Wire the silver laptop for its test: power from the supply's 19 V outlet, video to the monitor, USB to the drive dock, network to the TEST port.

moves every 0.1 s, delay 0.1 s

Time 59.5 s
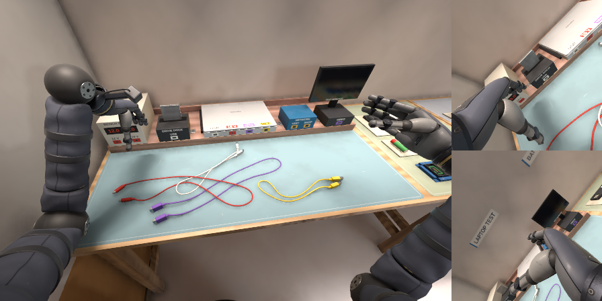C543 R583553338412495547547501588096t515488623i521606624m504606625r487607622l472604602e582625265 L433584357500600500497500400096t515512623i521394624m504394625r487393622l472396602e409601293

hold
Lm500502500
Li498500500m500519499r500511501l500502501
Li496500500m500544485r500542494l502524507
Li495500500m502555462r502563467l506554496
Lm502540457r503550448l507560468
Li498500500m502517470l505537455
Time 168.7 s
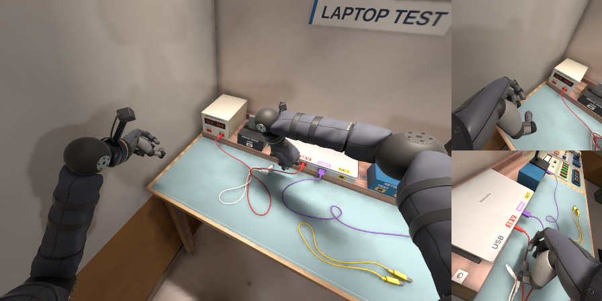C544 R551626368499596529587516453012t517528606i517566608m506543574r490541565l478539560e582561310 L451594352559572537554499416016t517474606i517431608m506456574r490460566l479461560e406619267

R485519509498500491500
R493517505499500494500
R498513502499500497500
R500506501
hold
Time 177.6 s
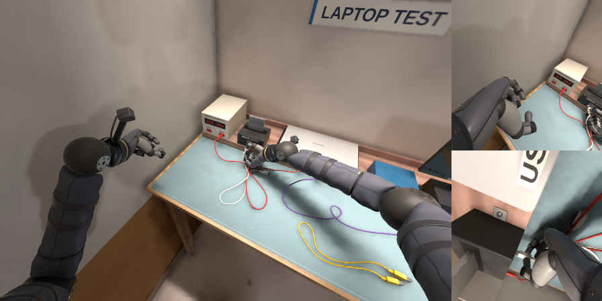C543 R521633394431507572504600495000t516535606i519555608m507545563r490543557l478541551e595587297 L451594352559572537554499416016t517474606i517431608m506456574r490460566l479461560e406619267

Rt502507497i502493496m500500499
Rt502508496i502492495
Rt502511495i502489493
Rt503517490i503483488m500500501r500500501
R501499502t504521487i503479485
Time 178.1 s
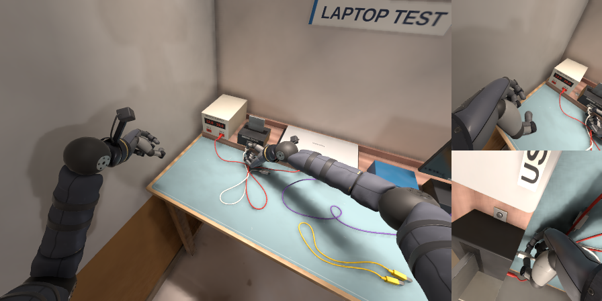C543 R521634394431507572504600495000t516536606i520555608m507545563r490543556l478541551e595587297 L451594352559572537554499416016t517474606i517431608m506456574r490460566l479461560e406619267

R502499503r500500499
R502498504t505521486i505478483m500500499r500500499
R503498505t505522486
R504498506
R505498507
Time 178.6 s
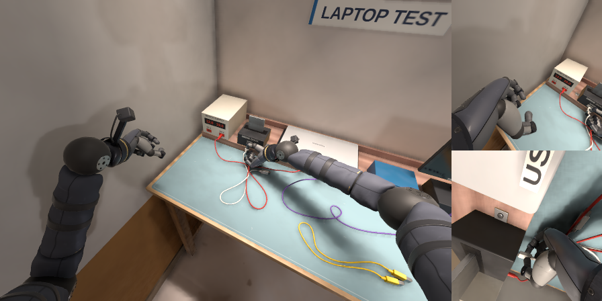C543 R521634395431507572504600494000t515536606i519556609m507545563r490543556l478541551e595587297 L451594352559572537554499416016t517474606i517431608m506456574r490460566l479461560e406619268

R506497508
R505497508
R505497508
hold
hold
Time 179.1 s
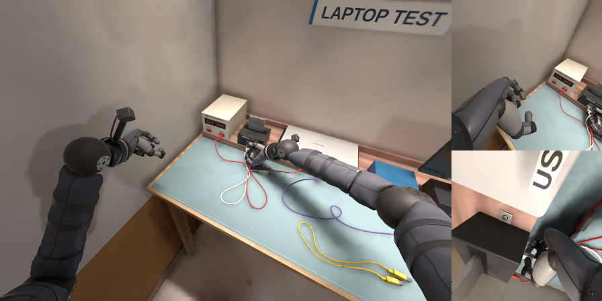C543 R522634397431507572504600494000t514537606i518556609m507545563r490543556l478541551e594587298 L451594352559572537554499416016t517474606i517431608m506456574r490460566l479461560e406619268

hold
hold
R503498503
hold
hold
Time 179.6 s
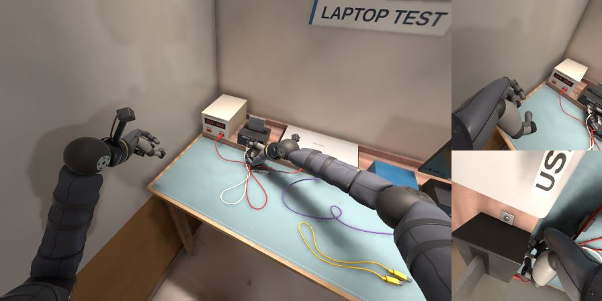C543 R523634397431507572504600494000t514537606i518556610m507545563r490543556l478541551e594587298 L451594352559572537554499416016t517474606i517431608m506456574r490460566l479461560e406619268

R502497503497503502500
R502496503493505504500
R502496504495504503500
R503496504498502501500
hold
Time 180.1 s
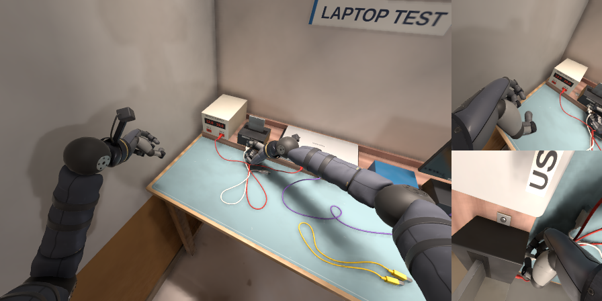C543 R523633397434510575500599487000t514537606i518556610m507545563r490543556l478541551e593587298 L451594352559572537554499416016t517474606i517431608m506456574r490460566l479461560e406619268

hold
R502499502
R500500501t505515491i504484487m500499503r500499502l500499501
R500500500t504503499i501498495m500498507r500497504l501499503
Rt503493502i499508498m500499507r500498508l500499505
Rt503490503i499509499r500499507l501499504
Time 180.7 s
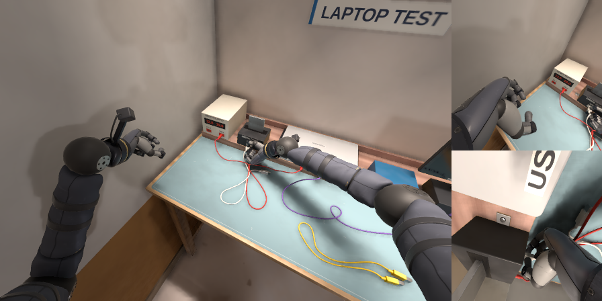C543 R522633397435510575500599487000t515537606i518556609m507544566r490541558l478540552e593587298 L451594352559572537554499416016t517474606i517431608m506456574r490460566l479461560e406619267

R501500499t502490502i499509500m500500502l500499502
R504500496t500496499m500500502r500500502l500500502
R508500492499500499500t500500498i499505500m500500505l500500502
R512497488m500500504r500500501
R514491484499500498500l501500502
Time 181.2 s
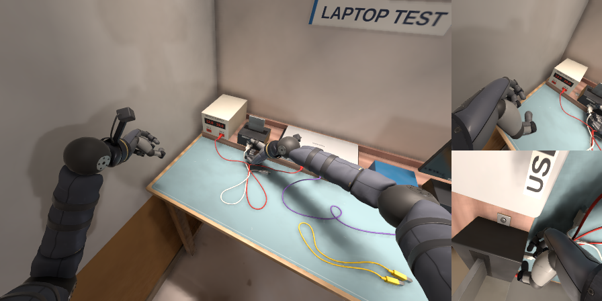C543 R524632396435510575501599487012t518528607i518565607m507543572r490540565l478540557e595586297 L451594352559572537554499416016t517474606i517431608m506456574r490460566l479461560e406619267

R510480483497500495500i500500501
R502471482495500491500i500498500
R496468482494501487500i500497500
R495471482493502484500
R501477482492502483500i500499500
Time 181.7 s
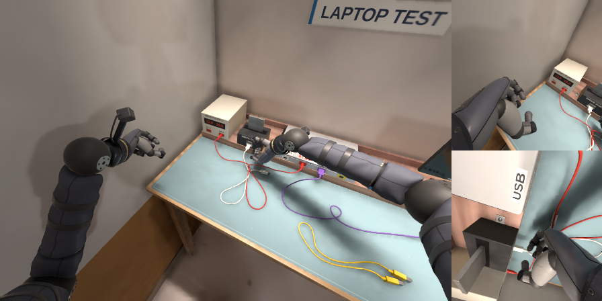C543 R527622387438523575513597481012t518528606i517566608m507543575r490540566l479540559e603578296 L451594352559572537554499416016t517474606i517431608m506456574r490460566l479461560e406619267

R507485481491502483500
R513490481491502483500
R515493481491502482500
R517496482491502482500
R517498482490502482500
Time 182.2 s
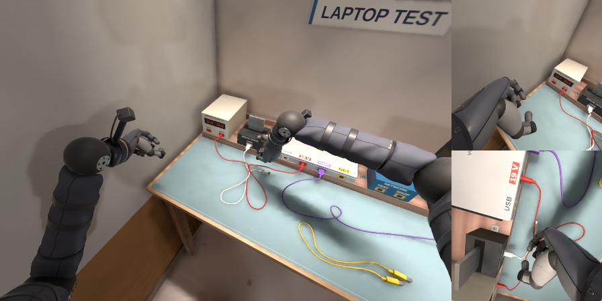C543 R532616377452552571541585466011t518529606i517565608m507543575r490540566l479540559e602566300 L451594352559572537554499416016t517474606i517431608m506456574r490460566l479461560e406619267

R518499481490502482500
R519500481491502482500
R520500482491502483500
R520501482491502483500
R518502484492502485500e495489504
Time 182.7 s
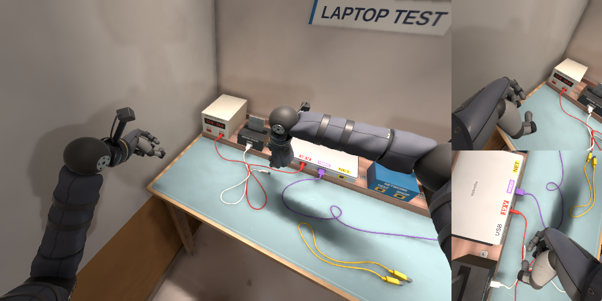C543 R544616367475575562563561452011t518528606i517565608m507543575r490540566l479540559e600560302 L451594352559572537554499416016t517474606i517431608m506456574r490460566l479461560e406619267

R515502487494502487500e496492503
R512501490495501490500
R508501493496501493500
R505501496498501496500
hold
